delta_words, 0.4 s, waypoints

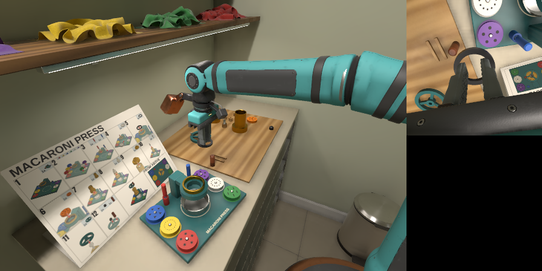R -9 398 615, 0 100 1, -60 1 -80, 20. Camera 559, -2 52 85, 100 4 0

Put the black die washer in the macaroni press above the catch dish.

R left 27 down 1 near 117 ccw 1 open 4
